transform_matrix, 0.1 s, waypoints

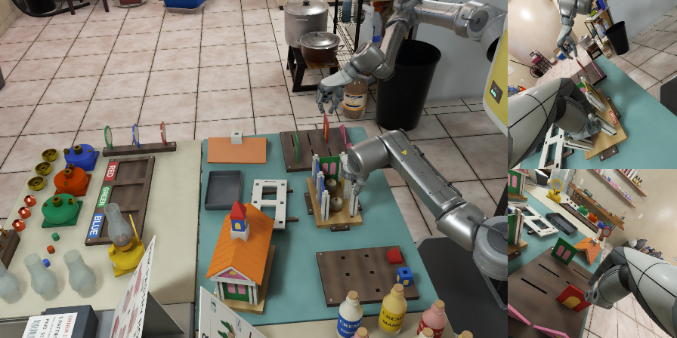R 542 -331 137, 12 0 -99, 99 0 12, 3, tips 16 36 134, 17 65 135, 7 47 81, -11 44 71. L 538 77 133, -2 -2 -100, -1 100 -2, 4, tips 16 -36 134, 17 -65 136, 7 -49 68, -11 -47 60. Base. Camera 843 1014 1008, -2 -77 -64, -100 6 -5
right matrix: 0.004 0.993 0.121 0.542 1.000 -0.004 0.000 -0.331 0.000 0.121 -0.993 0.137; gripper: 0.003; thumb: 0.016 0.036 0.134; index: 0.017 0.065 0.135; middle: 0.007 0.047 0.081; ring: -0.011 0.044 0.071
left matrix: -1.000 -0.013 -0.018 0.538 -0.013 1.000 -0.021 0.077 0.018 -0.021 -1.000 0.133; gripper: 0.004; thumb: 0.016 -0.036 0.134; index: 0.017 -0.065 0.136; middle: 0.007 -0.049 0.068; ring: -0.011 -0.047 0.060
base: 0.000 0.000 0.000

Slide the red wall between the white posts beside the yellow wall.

right matrix: 0.005 0.993 0.121 0.542 1.000 -0.005 -0.002 -0.332 -0.001 0.121 -0.993 0.126; index: 0.016 0.065 0.135; ring: -0.011 0.043 0.072
left matrix: -1.000 -0.013 -0.018 0.539 -0.013 1.000 -0.021 0.078 0.019 -0.021 -1.000 0.133; gripper: 0.000; thumb: 0.018 -0.055 0.127; index: 0.020 -0.045 0.128
base: 0.000 -0.001 0.000
